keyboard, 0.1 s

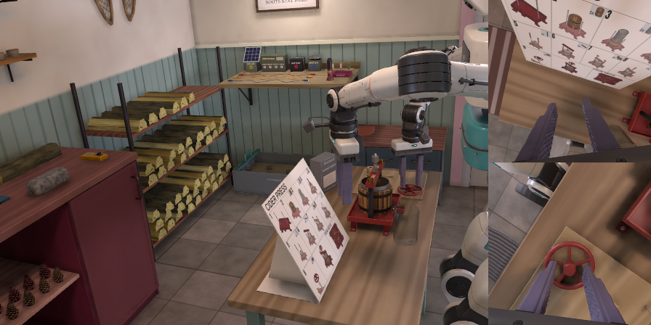R 528 752 1581, 1 100 1, -100 1 -4, 43. L 209 559 1132, 0 100 0, -2 0 100, 41. Base. Camera 1445, -3 36 93, 100 9 0

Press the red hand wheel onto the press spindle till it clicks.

-
